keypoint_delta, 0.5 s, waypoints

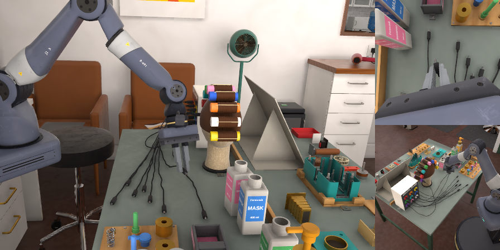R 3 450 929, 17 92 -36, -90 0 -43, 12. Base. Camera 545, 1 32 95, 100 -4 0

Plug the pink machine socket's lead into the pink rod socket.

R474362612521501543558501535 B500500500
